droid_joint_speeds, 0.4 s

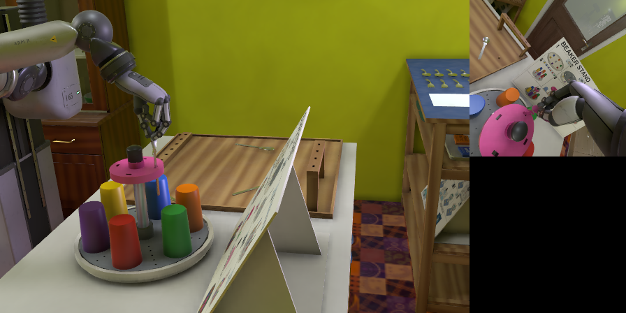R joints 153 76 40 98 -85 -68 16, 496 -356 1039, -6 -1 -100, 100 3 -6, 0, tips 12 32 104, 20 44 106, 5 44 105, -8 36 47. Torso joints 726. Base. Camera 862 -1184 1336, -24 90 -37, 97 24 -4

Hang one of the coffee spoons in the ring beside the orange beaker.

[-0.04, 0.04, -0.05, 0.04, -0.04, 0.09, -0.01, 1.00, 0.000, 0.000, 0.000, 0.000, 0.000, 0.000, 0.000, 0.000, 0.000, 0.000, 0.000, 0.000, 0.000, 0.000, 0.000, 0.000]
